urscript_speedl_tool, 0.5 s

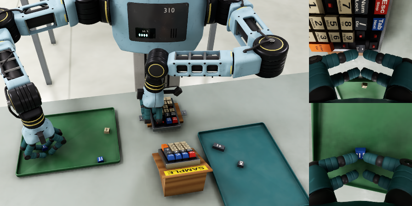R -327 777 577, 4 100 -6, 85 0 53, 7, tips 19 -11 109, 19 12 109, -19 11 109, -19 -11 109. L -15 753 705, -12 99 -2, 18 0 -98, 6, tips 19 11 109, 19 -11 110, -19 -8 107, -19 8 107. Base. Camera 781, 0 70 72, 100 0 0

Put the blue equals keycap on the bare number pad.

speedl(in_tool([0.000, 0.000, -0.003, 0.00, 0.00, 0.00]), a=5) # right
rq_move(255) # right
set_thumb([0.000, 0.009, -0.004]) # right
set_index([0.000, -0.010, -0.004]) # right
set_middle([0.000, -0.010, -0.004]) # right
set_ring([0.000, 0.010, -0.004]) # right
speedl(in_tool([0.007, 0.000, 0.002, 0.00, 0.00, 0.00]), a=5) # left
rq_move(252) # left
set_thumb([0.000, -0.010, -0.002]) # left
set_index([0.000, 0.007, -0.002]) # left
set_middle([0.000, 0.007, 0.003]) # left
set_ring([0.000, -0.007, 0.003]) # left
set_base([0.000, 0.000, 0.000])
